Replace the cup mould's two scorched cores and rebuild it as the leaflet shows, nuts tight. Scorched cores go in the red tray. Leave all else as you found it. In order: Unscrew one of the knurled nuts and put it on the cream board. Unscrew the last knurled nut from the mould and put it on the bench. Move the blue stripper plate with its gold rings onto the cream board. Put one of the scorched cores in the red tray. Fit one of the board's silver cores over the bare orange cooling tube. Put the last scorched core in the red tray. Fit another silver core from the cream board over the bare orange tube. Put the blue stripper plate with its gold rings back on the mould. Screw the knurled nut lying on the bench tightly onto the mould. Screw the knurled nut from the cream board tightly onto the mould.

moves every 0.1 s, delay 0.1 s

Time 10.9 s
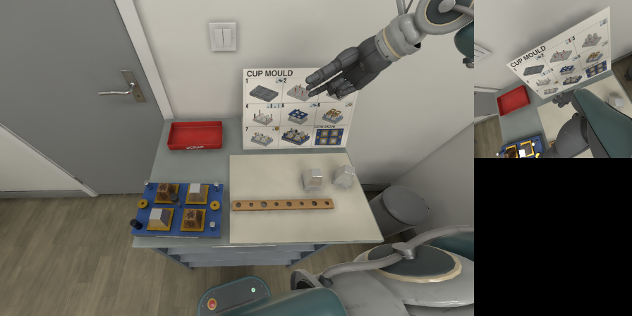C555 R539567347417554489536568564096t515488623i523606624m506606625r490540567l479539560e616543269 E484555

R474531502471523516500
R469531501469521514500e491531522
R465532499468520511500e489518523
R462530496468519508500e488517522
R460531491467518505500e484522525
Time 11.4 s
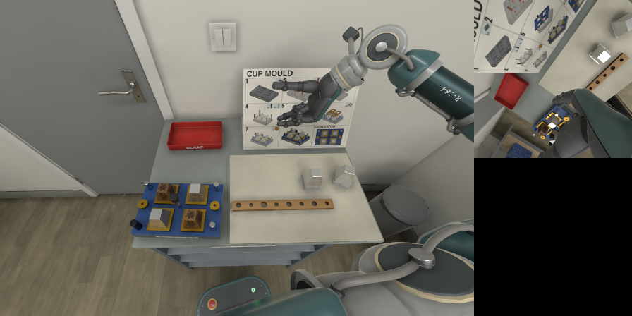C555 R522584349404526507526597496096t515488623i523606624m506606625r490540567l479539560e612560280 E484555

R458530488466517501500e481521527
R457528485467515498500e478516529
R458526482468514495500e476513529
R459524479469513492500e476509528
R461522476471512489500e474506528
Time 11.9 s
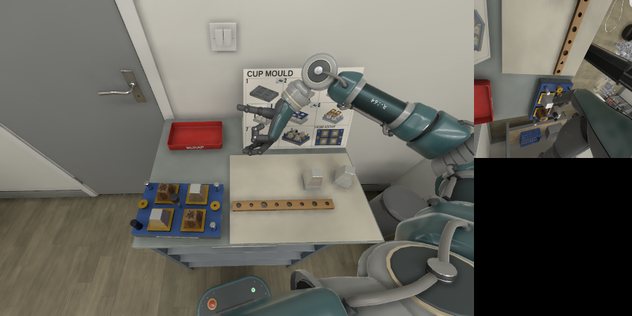C555 R500600342408536517517574435096t515488623i523606624m506606625r490540567l479539560e601570295 E484555

R465521474473511486500e473503527
R469520473475510484500e472500526
R473518473478510482500e471498525
R477516473481510480500e472495523
R482514473483509479500e473492521
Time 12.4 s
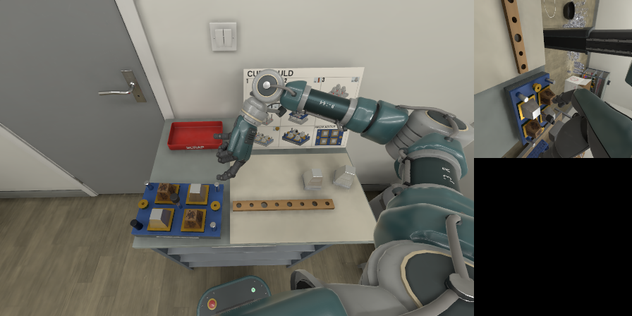C555 R484612328427567510516532407096t515488623i523606624m506606625r490540567l479539560e586571310 E484555

R486513475486509478500e473492519
R489512477489509478500e474491517
R492510479491509479500e475490515
R495508481493508480500e477489513
R498508484494507481500e479490511
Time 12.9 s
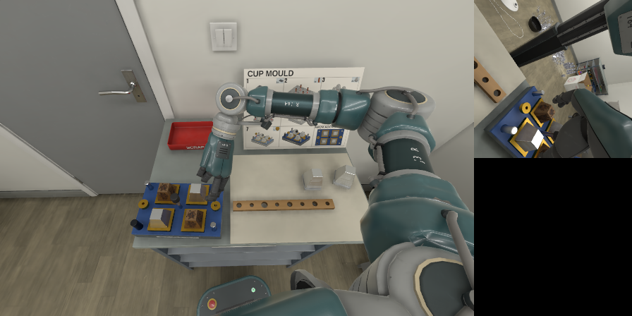C555 R480620316460592502506505400096t515488623i523606624m506606625r490540567l479539560e572566320 E484555

R499507486496507482500e482490509
R500505488498507484500e485491507
R501504490499506486500e486491506
R501503492499505488500e488492505
R501502494500504491500e489492504
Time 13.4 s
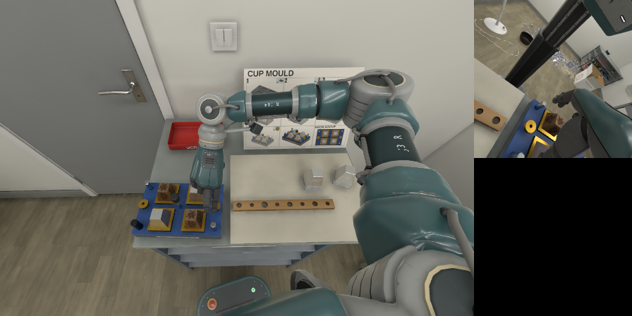C555 R481623310490599500495499400096t515488623i523606624m506606625r490540567l479539560e562561325 E484555

R501502495500503493500
R501501496500502495500
R500500498500502497500
hold
R499500498500500500500
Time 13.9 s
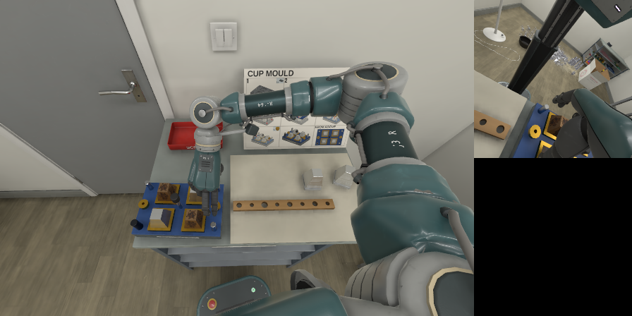C555 R482624309500600500490500401096t515488623i523606624m506606625r490540567l479539560e559558326 E484555

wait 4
R499499498
hold
hold
R499503498t500501500i500497501m500499500
R498505498t500505501i500492501m500495500
R498506498
R499506498t500508501i501495500m500495500
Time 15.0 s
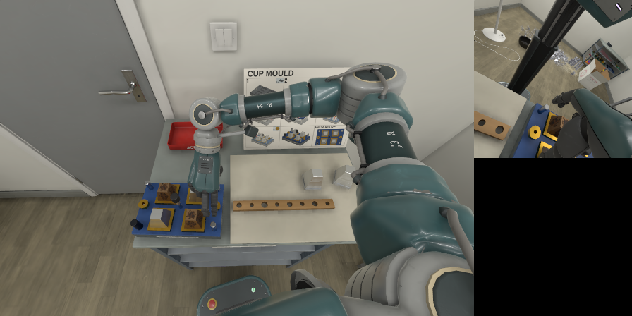C555 R482625308500600500490500401096t515489623i523602625m506605625r490540567l479539560e558559326 E484555

R499507497i501496500m500495500
R499507497t500505500i500495500m500495500
R499506498t500505500i500495500m500495500
R499505499t500505500i500495500m501495500
R499506498t500505500i500495500m501495500
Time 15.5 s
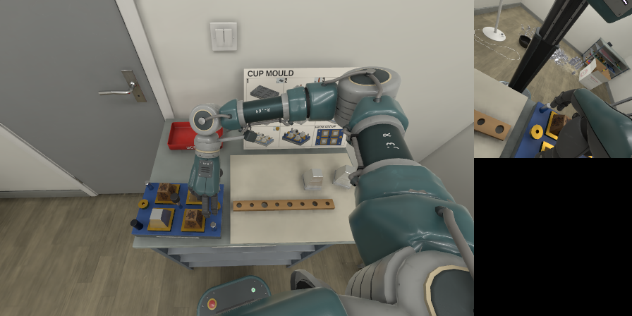C555 R482629308500600500490500401081t515499624i524593625m506596625r490540567l479539560e558561326 E484555

R499506498t500505500i500495500m500495500
R499506498t500505500i500495500m500495500
R499506498t500505500i500495500m500495500
R499506498t500505500i500495500m500495500
R499506498t500505500i500495500m500495500
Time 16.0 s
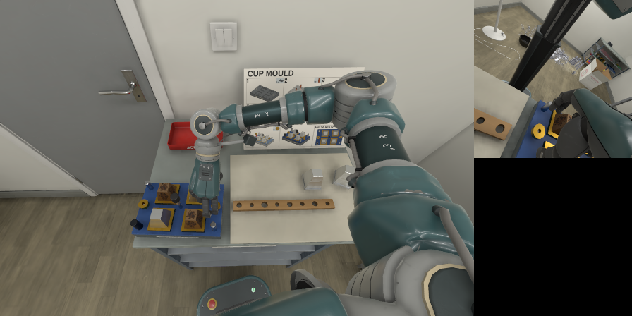C555 R482632307500600500490500401065t515506624i524585625m506589625r490540567l479539560e557562326 E484555

R499506498t500505500i500495500m500495500
R499506498t500505500i500495500m500495500
R499506498t500504500i500495500m500495500
R498506498t500504500i500495500m500495500
R498506498t500504500i500495500m500495500
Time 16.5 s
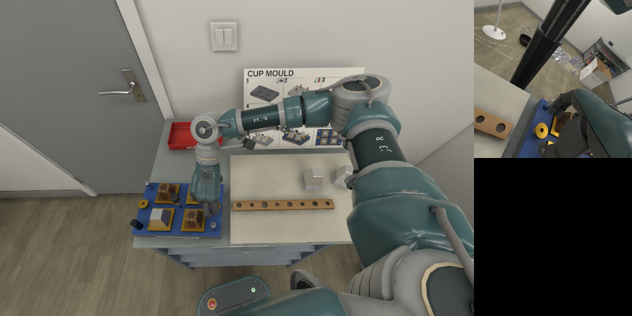C555 R481635307500600500490500401050t515514624i524577625m506581625r490540567l479539560e556564326 E484555

R499506498t500504500i500495500m500495500
R499506498t500504500i500495500m500495500
R499506498t500504500i500495500m500495500
R499508498t500504500i500495500m500495500
R499509498t500504500i500495500m500495500
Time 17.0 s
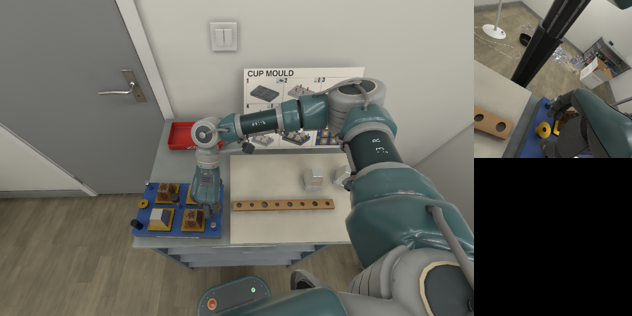C555 R481639307500600500490500401037t515519624i524569625m506573625r490540567l479539560e556566326 E484555

R499512499t500504500i500495500m500495500
R499513499t500504500i500495500m500495500
R500509499t500505500i500495500m500495500
Rt499500500i500500499m500495500
Rt500499500m500495500
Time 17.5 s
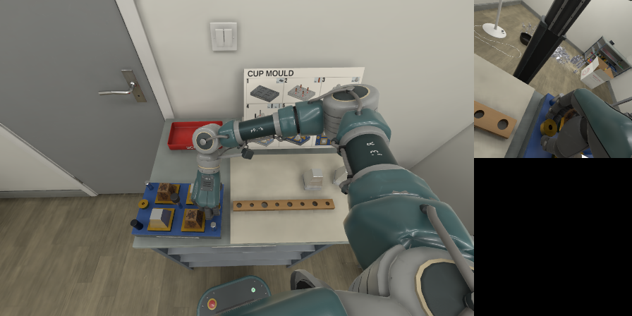C555 R481645306500600500490500401025t515524625i524563626m506565625r490540567l479539560e555569326 E484555

Rt500503499i499497499m500499499
Rt501513497i499492499m500497498r500501498l500500499
R499500499t502520495i499490498m500494497r500500497l501500497
R499499499500496500500t502520495i499489497m499492497r500500497
R499499498500478500500t501519495r500500497l501501497
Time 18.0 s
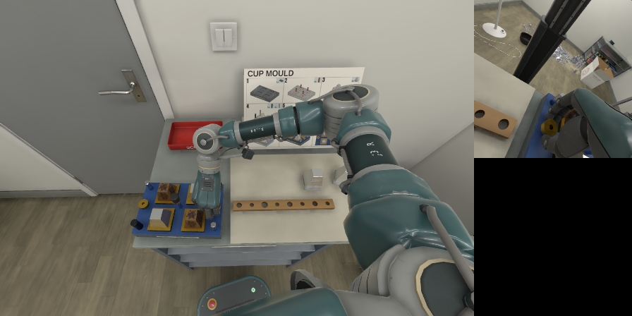C555 R481645307500600500490500401023t515525624i524562626m506563625r490540565l479539559e555569326 E484555

R499499498500459500500r500500497l501500497
R498499498500450500500t501519495m500492497r500500497l500500498
R498499498500449500500t501522493i497488496m500491496r500500497l500500498
R498499498501448500500t501525492i497487495m500490495r500500497l500500498e460489503
R498499497501448500500t501526491i497486495m500489495l500501498
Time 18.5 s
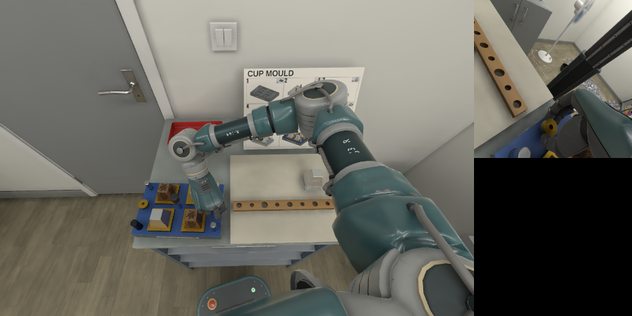C555 R481645306500600499555500417021t516526624i525562626m506563625r490540560l479539554e538568328 E484555

R498499497500448500500t501525492r500501498l500501498
R498499497500448500500
R498499497500448500500
R498499497500451500500i497485495r499501499l500501499
R498499497500469500500
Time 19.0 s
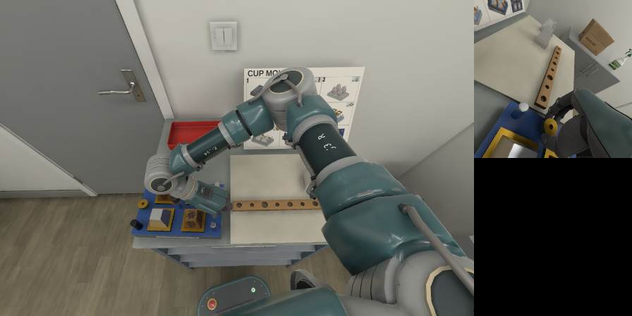C555 R481644307500600500600500497020t517527624i525562626m506563625r491541558l479540552e523562328 E484555

R498499497500488500500
Rt500524492i496484494r500501499
hold
Rt499518495i497488496m500491497
Rt500506499i500496499m500497499
Rt500499500i501500500m500501500r500499501
Rt500499500i501501500
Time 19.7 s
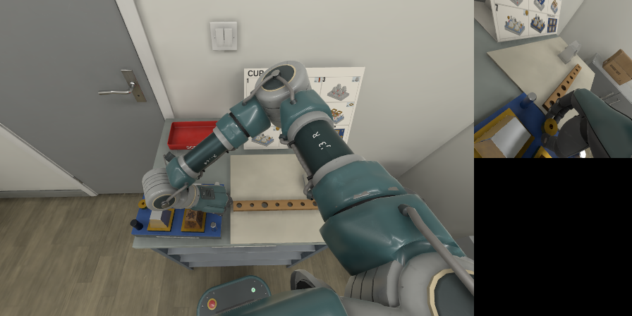C555 R481644307500600500597500525022t516527624i524563626m507564625r490542556l478541551e520560327 E484555

R499500497500502501500t500498500i500501500m500501500
R506501498500517506500t500498500i500501500m500501500
R512502498498531510500t500495500i499506499m500505499r500500501l500499501
R514501493493524505500t499490500i499513499m500511500r500499504l501498503
R513499487490509497500t499492499i499511499m500510500l500498505
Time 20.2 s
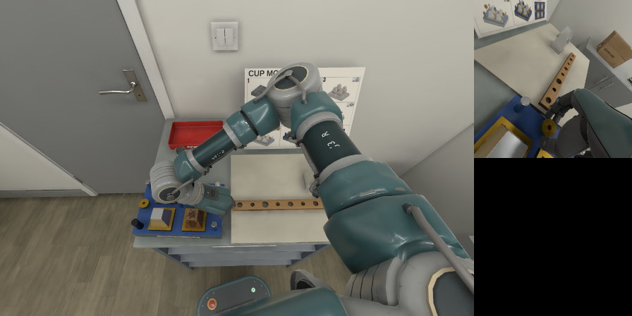C555 R484645306492600500600508502031t516521625i525567626m507567625r490541557l478541551e529561329 E484555

R515497488492501489500i499506500r500500506
R517496494497500485500t498503499l500500502
R516496504504500487500t501505500r500501503l501500502
R513498513510499491500t503506500i500499500r500500502
R504499518514499497500t506507501r500500502l500500502
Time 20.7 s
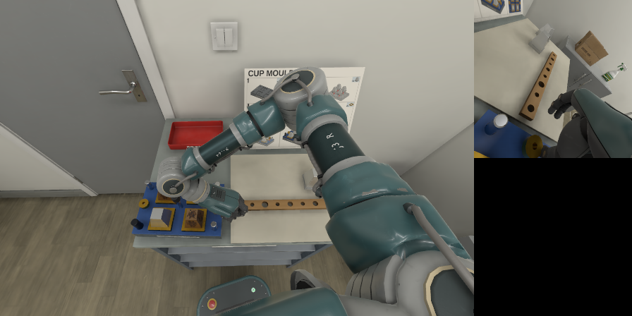C555 R491644303506599490600493494053t511510624i524577626m507577625r490540564l478539556e530562329 E484555

R494501519514500504500t509504501l500500502
R484503514510500510500t509498501
R479504505504500514500t507493501
R480503493496500513500t503491501e508498501
R485502484490500510500t499491501
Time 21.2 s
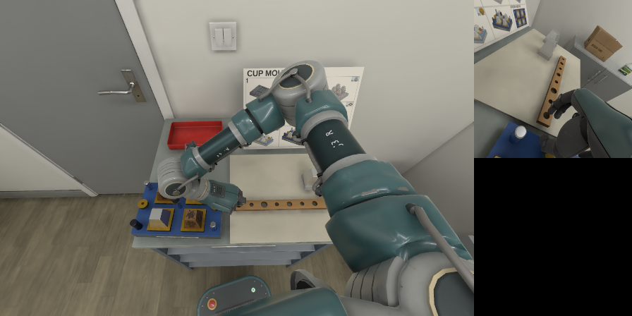C555 R488644311499600510600502494040t520522624i524577626m507577625r490541566l479539559e529560329 E484555

R495500481487499503500t497495500
R506498481487499496500t496497500
R514497488491500490500t496501500
R518496496497500486500t497503500
R517497505505499486500t498507500
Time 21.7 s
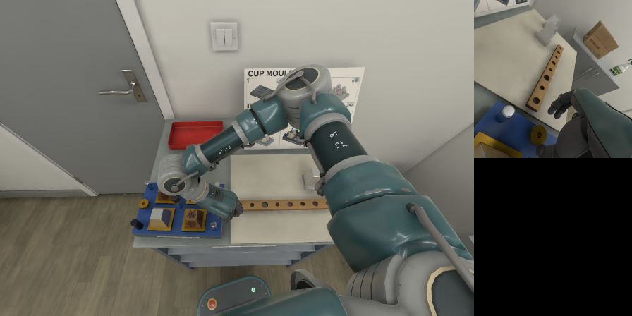C555 R487644303496599491600504493052t517509625i524577626m507577625r490541566l479539559e531562329 E484555

R512498513511499490500t501509500
R504499518514500497500t505509500
R494501520514500504500t509506500
R485503515510500510500t510499501
R479504506504500514500t508494501
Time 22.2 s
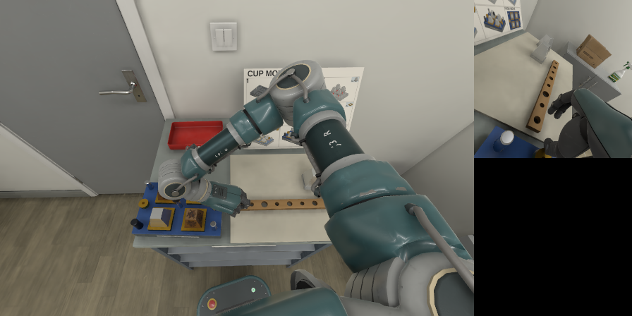C555 R493643308510599504599490494040t509522623i524577626m507577625r490541566l479539559e528560329 E484555

R480503494497500514500t504490502
R485502484491499510500t499490501
R495500480487499503500t497493500
R505498481487500496500t494496500
R514497488491500490500t495500500
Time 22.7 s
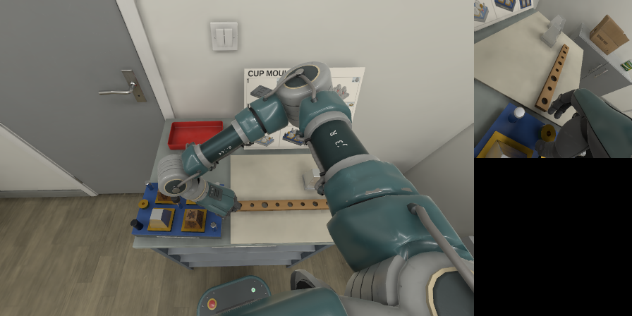C555 R485645305491600497599509494049t520513625i524577626m507577625r490541566l479539559e531561329 E484555

R518496496497499486500t496502500
R517496505505499486500t498506500
R512497514511499490500t501508500
R503499518514500497500t505508500
R494501520514500504500t509505500
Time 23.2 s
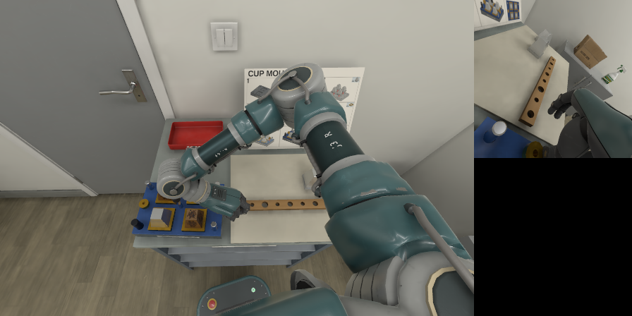C555 R493643305511599496599488495049t508513624i524577626m507577625r490541566l479539559e528561329 E484555

R485503515510500511500t510499501
R479504506504500514500t508493501
R480503494497500513500t504490501
R484502484491500510500t500490501
R495500480487500503500t497493500
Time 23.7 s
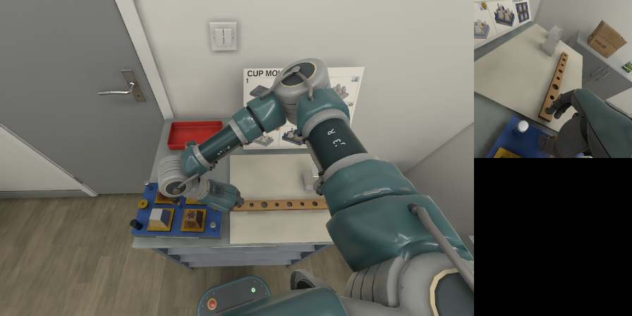C555 R486644310495600507600506494043t521519624i524577626m507577625r490541566l479539559e530559329 E484555

R505498481487499496500t495497500
R514497488491499490500t495499500
R518496496497499486500t496503500
R517496505505500487500t498506500
R512498513511500490500t501508500
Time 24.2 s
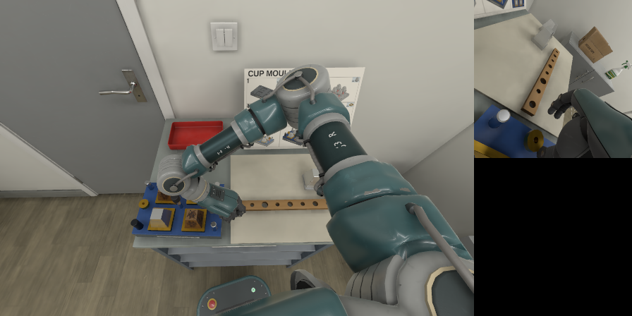C555 R490643302504599489600495494055t513507624i524577626m507577625r490541566l479539559e530562329 E484555

R503500518514500497500t505508500
R494501520514500504500t508506500
R485503515510500511500t510499501
R479504506504500514500t508494501
R479503494497500513500t505490502e507498501
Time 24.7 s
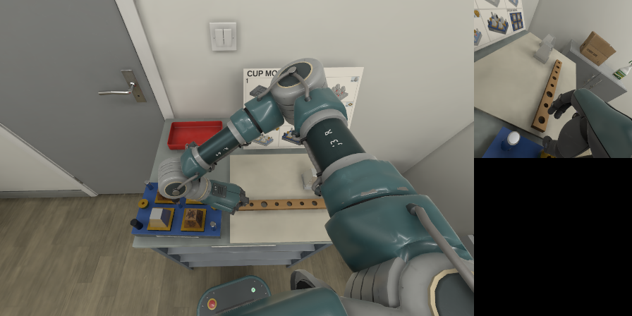C555 R491643311504600509600496494037t515525623i524577626m507577625r490541566l479539559e528559329 E484555

R484502485491499510500t500489501
R494500480487499503500t496491501
R505498480487499496500t493495500
R513496487491500490500t494499500
R517496496497500487500t496502500
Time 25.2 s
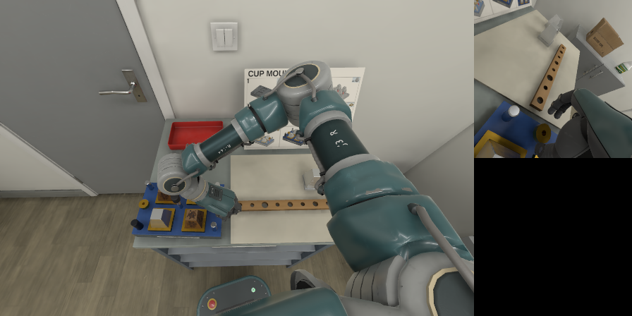C555 R486644303494600493600505494052t518510625i524577626m507577625r490541566l479539559e531560329 E484555

R516497505505499487500t498505500
R512498513511499490500t501506500
R503499518514500497500t505508500
R494501520514500504500t509506500
R484503514510500511500t510500501
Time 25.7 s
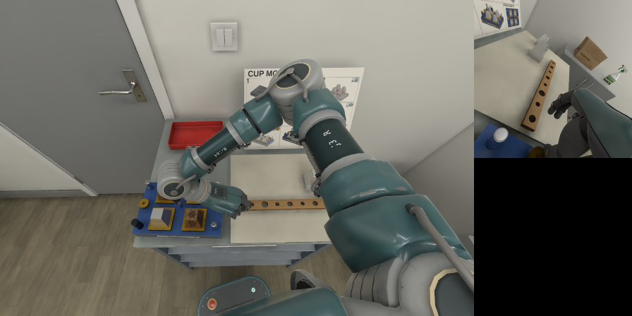C555 R494642307512599501599488494044t507518624i524577626m507577625r490541566l479539559e527559329 E484555

R478504505504500514500t509494501
R479504494496500514500t504491501
R485502485490500510500t500489501
R495500480487500503500t497492501
R505498480487499496500t495496500
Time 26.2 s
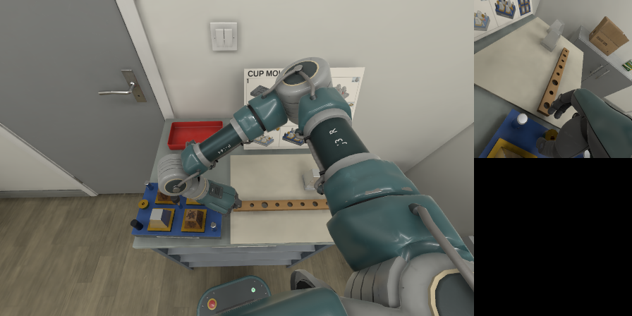C555 R485644308492600502599508493046t522515624i524577626m507577625r490541566l479539559e531559329 E484555

R513497488492499490500t495500500
R517496496498499487500t496503500
R517497505504500487500t498506500
R513498513510500490500t501508500
R504500518514500497500t505509500
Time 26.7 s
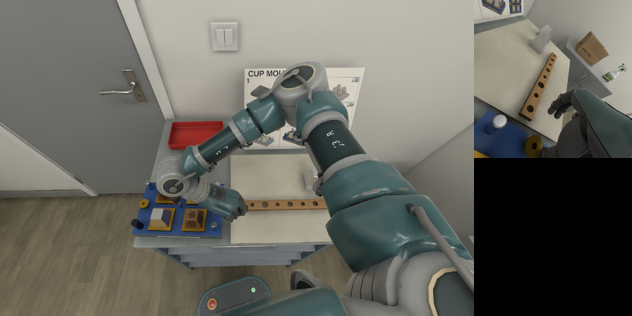C555 R492643303508599492599492494054t510508624i524577626m507577625r490541566l479539559e529560329 E484555

R494501520515500504500t509506500
R484503515510500510500t510500501
R478504505504500514500t508494501
R479504494497500513500t504491501
R483502486491500509500t499490501
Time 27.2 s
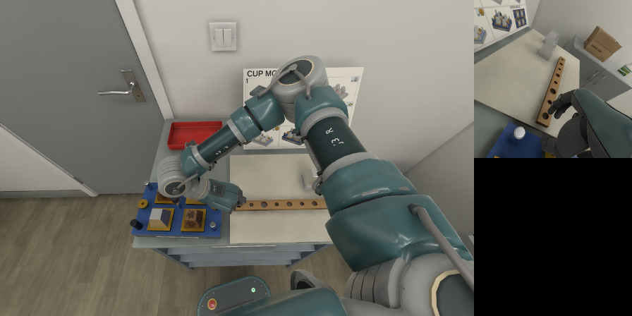C555 R488643311499600509600502494038t519524624i524577626m507577625r490541566l479539559e528558329 E484555

R485500489493500500500t497493501
R486498496497500492500t497496500
R489498499499500493500t497501500
R496499499500500497500t497503500
Rt498504500
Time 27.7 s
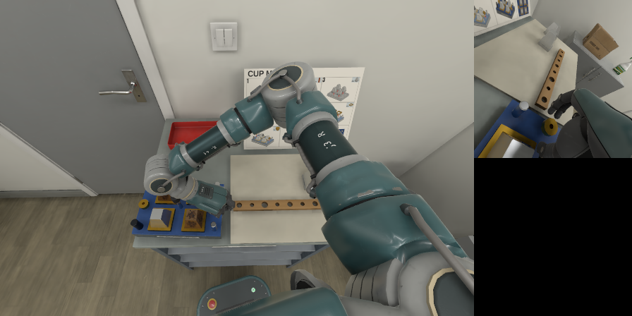C555 R481644307500600500600500493049t517513625i524577626m507577625r490541566l479539559e523560328 E484555

R501499499
hold
hold
R499500499500514500500t500505500i500494500m500495500
R499500500500529500500
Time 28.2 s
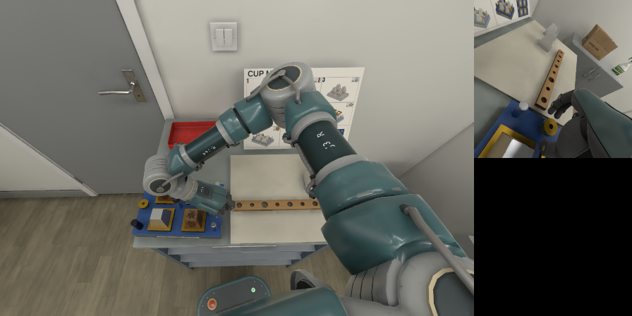C555 R481643307500600500600500493045t515517625i524577626m507577625r490541566l479539559e523560328 E484555

R500500500500535500500t500505500i500494500m500495500e515506501
R500500499500533500500t500505500i500494500m500495500
R500500499500520500500t500505500i500494500m500495500
Rt500505500i500494500m500495500
Rt500505500i500494500m500495500
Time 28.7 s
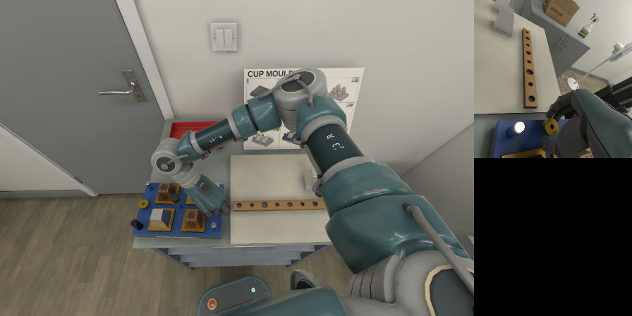C555 R481644307500600500584500445029t515524625i524567626m506569625r490541566l479539559e530563328 E484555

Rt500505500i500494500m500494500
Rt500504499i499497499m500498499
R499500499500496500500t500509497i499496498m500496498r500500498l500500499
R499500499500477500500t501515495i498494497m499494496r500500497l501500497
R499499498501456500500i499493498m499493497
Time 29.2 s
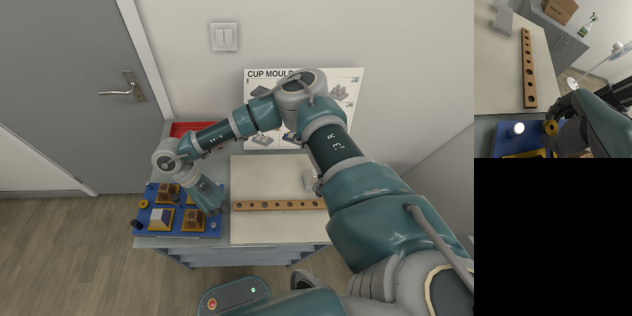C555 R481644307500600500585500447023t515527625i524564626m507566626r490541566l479539559e529563328 E484555

R499498498501446500500t501514496i499492498r500500497l501501497
R499498498500448500500m500493498r500500497
R500497499500467500500t500513497l500500498
R500494499500487500500r500500497l500500498
R500491499
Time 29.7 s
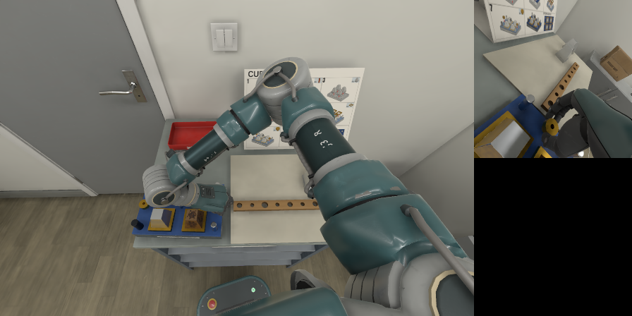C555 R481643307500600500597500523021t516528624i524563625m506566625r490541561l479540555e521558328 E484555

R500488498r500501497l500501498
R505485496
R512486492
R525499485t500514496r499501498l500501499
R537514478500501499500e519508502
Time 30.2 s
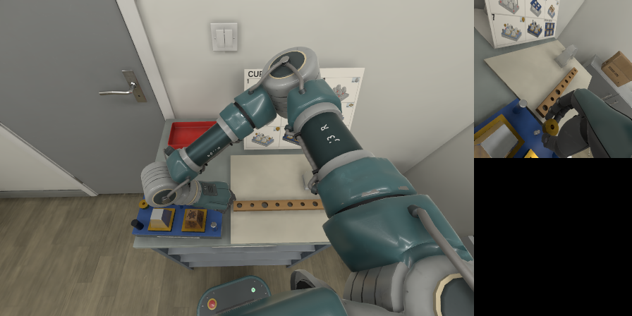C555 R484637306499600500597501526021t516528624i524562625m506566625r491541558l479541552e524554329 E484555

R542522475e520511502
R539524478
R525524485
R510523492
R501518497
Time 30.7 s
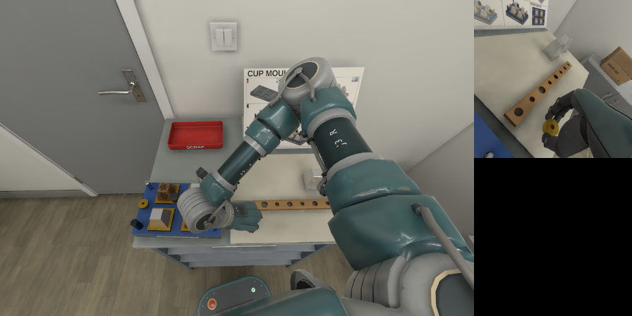C555 R503647296500600500597500525021t515528624i524562625m506566625r490542556l478541551e532560329 E484555

R499511499
R500505499
R500501499
hold
hold
